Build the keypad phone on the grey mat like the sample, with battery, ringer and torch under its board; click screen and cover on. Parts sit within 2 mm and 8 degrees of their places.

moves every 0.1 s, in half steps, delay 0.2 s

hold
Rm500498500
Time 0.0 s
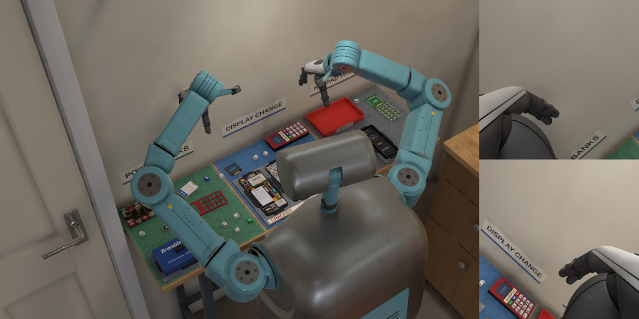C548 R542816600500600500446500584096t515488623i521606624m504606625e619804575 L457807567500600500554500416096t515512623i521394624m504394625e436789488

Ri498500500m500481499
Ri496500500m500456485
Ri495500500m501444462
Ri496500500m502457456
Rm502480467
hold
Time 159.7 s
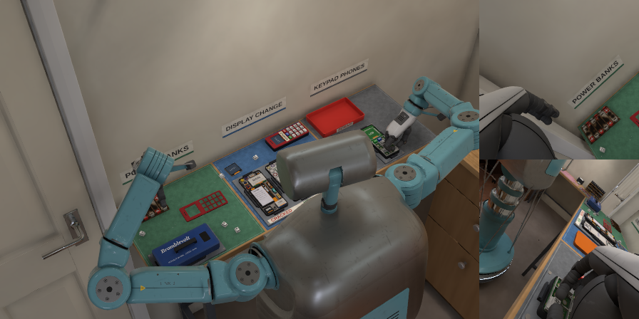C548 R612885604498600493413495450002t518534606i519558608m507545562e646818558 L431809505500600500554500416096t515512623i521394624m504394625e416799429

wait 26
Rt502506497i500496498
hold
hold
hold
hold
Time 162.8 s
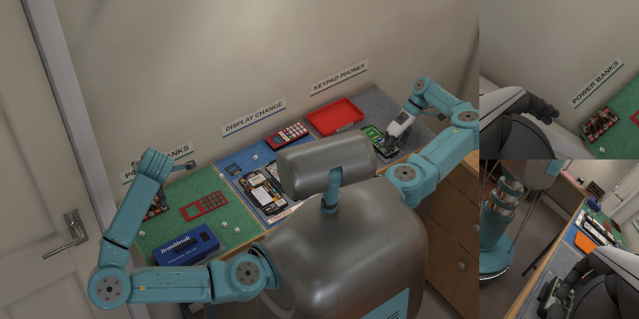C548 R612885604498600493413495450002t518534606i518558608m507545562e646818558 L431809505500600500554500416096t515512623i521394624m504394625e416799429

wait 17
Rt500503499i500498499
Rt500499500i500501500
hold
Rt500498500i500502500
Ri500503500m500499503
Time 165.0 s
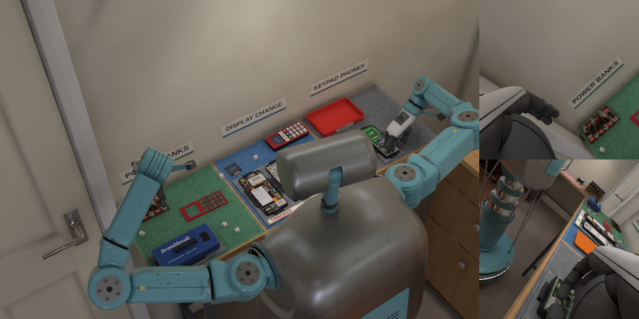C548 R612885604498600493413495450003t518534606i518558608m507545562e646818558 L431809505500600500554500416096t515512623i521394624m504394625e416799429

Rt500499500m500498507
R500496500m500498508
R500492500t499500500m500499507
R498486501500504500500m500500505
R495482503500508500500
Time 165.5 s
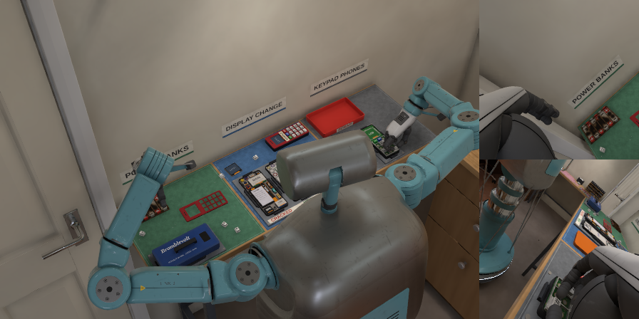C548 R612885604498600493413495450005t518532606i518561608m507543568e646818558 L431809505500600500554500416096t515512623i521394624m504394625e416799429

R490480506500516500500m500500502
R484482506500524500500
R480486507500532500500
R477492511500536498500
R474496512500540498500
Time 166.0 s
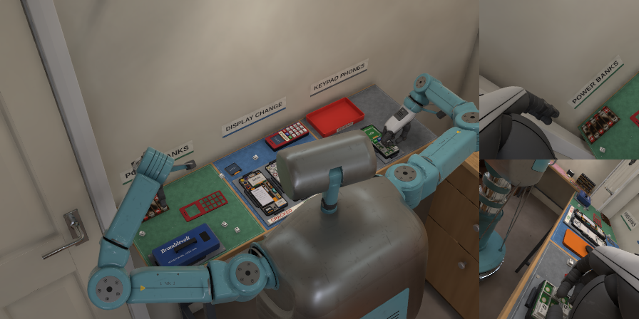C548 R609881605497600494408495460005t518533606i518561608m507543573e648817556 L431809505500600500554500416096t515512623i521394624m504394625e416799429

R474500512502540500500
R475500510502540500500
R475500510500540500500
R475500510500540500500
R474500512502540500500
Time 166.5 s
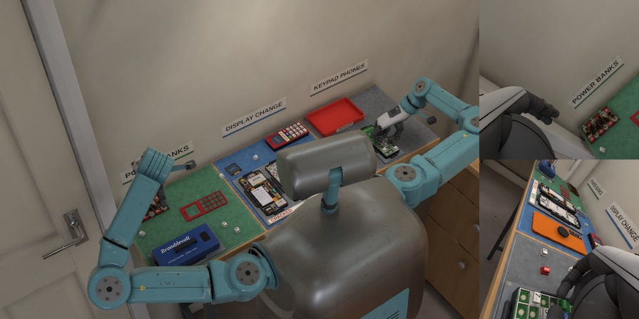C548 R603880608496600496400496495005t518533606i518561608m507543574e652816551 L431809505500600500554500416096t515512623i521394624m504394625e416799429

R475500510502540500500
R475500510502540500500e508504485
R474500512500540498500e505504489
R474500512500540498500e502502492
R473500510500540500500e501498496
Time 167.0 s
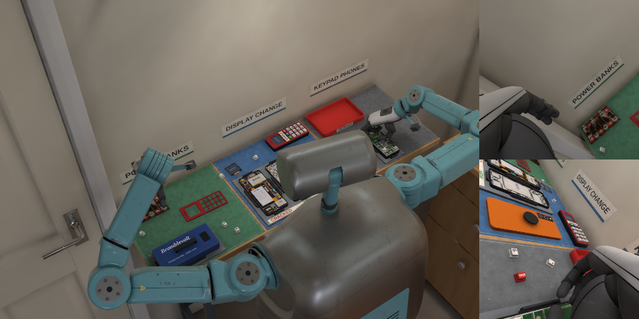C548 R596880610495600498405496531005t518533606i518561608m507543574e655816546 L431809505500600500554500416096t515512623i521394624m504394625e416800429

R475500510500540500500
R475502510500540498500
R472502512500540498500
R472502512502540500500
R474502512502542500500
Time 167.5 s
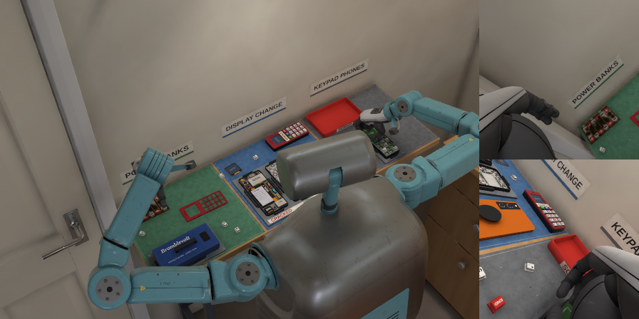C548 R589880613497600500422498563005t518533606i518561608m507543574e655816546 L432809505500600500554500416096t515512623i521394624m504394625e416800429

R475502510500542498500
R475502510500540498500
R474502512502540499500
R474502512502542500500
R475502510500542500500e472498538
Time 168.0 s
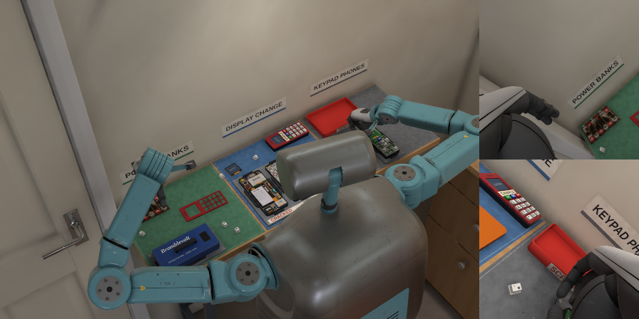C548 R582880616498600501450498586005t518533606i518561608m507543574e652816551 L431809505500600500554500416096t515512623i521394624m504394625e416800429

R474502506500540498500
R476502498500540498500
R481508485500538498500
R486508480500534498500
R489510477500526500500
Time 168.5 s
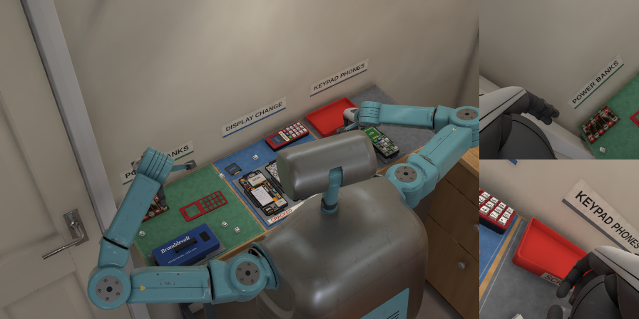C548 R575881618500600503484497599005t518533606i518561608m507543574e644817560 L431809505500600500554500416096t515512623i521394624m504394625e416799429

R492514482500516500500
R499514489500510500500
R499510496
hold
hold
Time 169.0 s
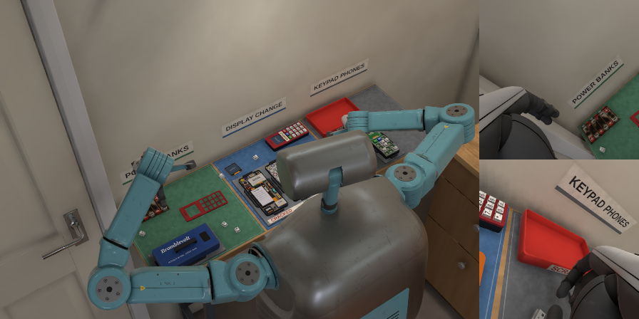C548 R573884613501600503505497600005t518533606i518561608m507543574e639818564 L431809505500600500554500416096t515512623i521394624m504394625e416800429

hold
R500502498
R500506494
R500512492502500500500
R499516489
R500516492502498500500
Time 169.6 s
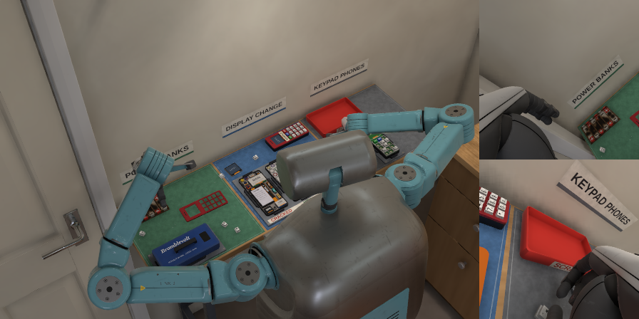C548 R573885612501600503506497600005t518533606i518561608m507543574e639818564 L431809505500600500554500416096t515512623i521394624m504394625e416800429

R499516496
R500512500
R500508500
R500504500
hold
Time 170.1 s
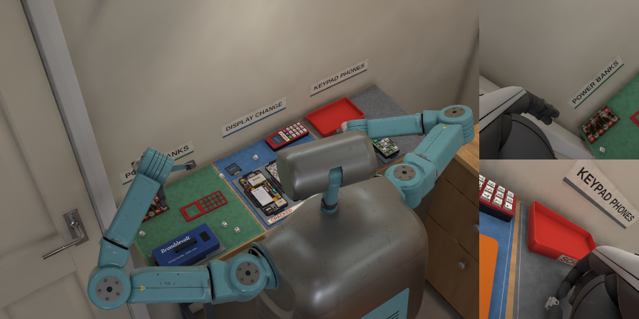C548 R573889611500600504505496600005t518533606i518561608m507543574e639819564 L431809505500600500554500416096t515512623i521394624m504394625e416800429

hold
Rt500502500i500497500
Rt500505500i500495500
Ri500495500
Ri501495500
Rt500500499i500498498
Rt501502498i501496497m500500498
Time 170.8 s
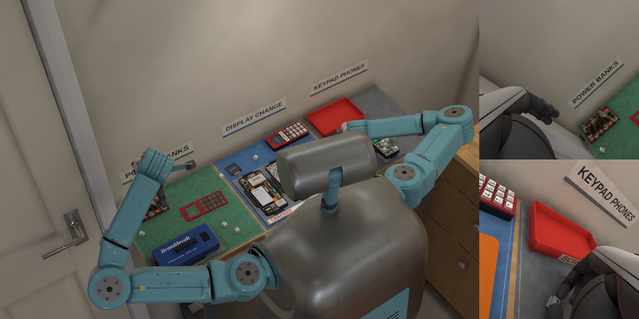C548 R573889611500600504505496600001t517535607i518558609m507543574e639820564 L431809505500600500554500416096t515512623i521394624m504394625e416800429

Rt501504497i501495496m500500497
Rm500500497
Rt501505498i501495498m500500497
Rm500500497
Rm500500497
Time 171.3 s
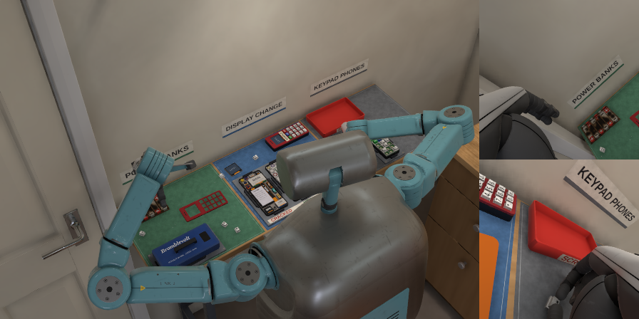C548 R573889611500600504505496600001t518534606i519557608m507543571e639820564 L431809505500600500554500416096t515512623i521394624m504394625e416800429

R500500500m500500497
R500496500
R501492502t500506497m500500497
R501486511500494500500
R501482519500488500500
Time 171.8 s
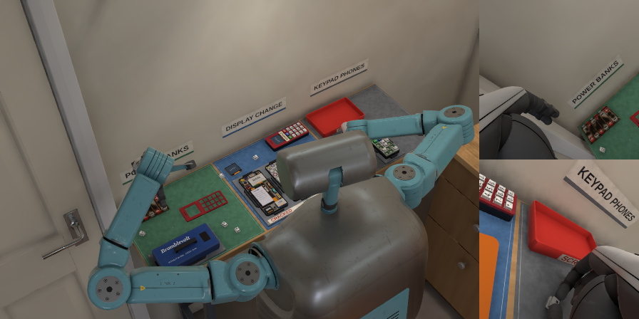C548 R573889611500600504505496600001t518534607i519557608m507543567e639819564 L431809505500600500554500416096t515512623i521394624m504394625e416800429

R504480526500480500500m500501498
R505482528500472502500
R511488523500464502500
R513490514500460502500
R518490502500460500500
